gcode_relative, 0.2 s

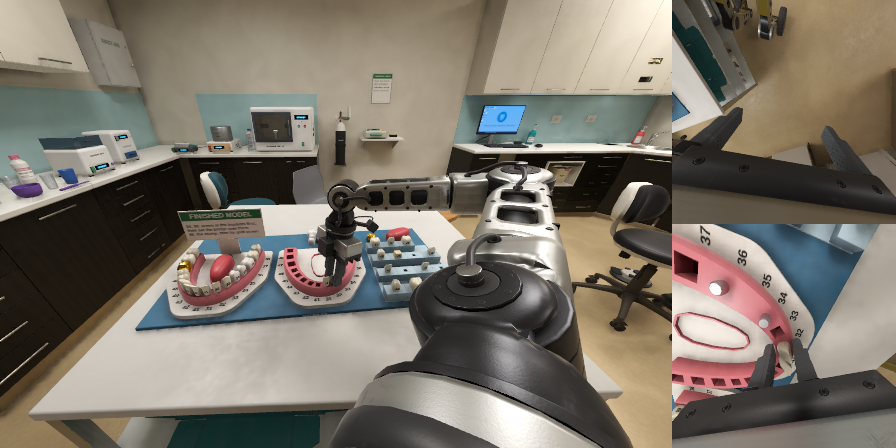R 318 -435 914, 7 12 -99, -93 36 -2, 24. L 377 298 1240, 0 0 -100, 0 100 0, 110. Base. Head -58 28. Camera 88 -77 1287, 47 -75 -47, -85 -53 0

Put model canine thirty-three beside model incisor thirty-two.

T1 G91 G1 X-0.1 Y0.0 Z6.8 A0.0 B0.0 C0.0 S30.5
